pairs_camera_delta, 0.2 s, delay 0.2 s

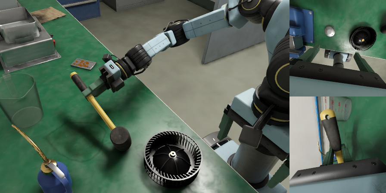R -180 -4 736, -76 61 -22, 4 39 92, 25. L 195 112 442, -3 74 67, -54 -58 61, 110. Camera 605, 3 -74 -67

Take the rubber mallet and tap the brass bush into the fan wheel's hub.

R: position x=-4 y=-12 z=-11 rotation rx=-11.5 ry=-10.3 rz=+2.9 grip=-25 | L: position x=+0 y=+0 z=+0
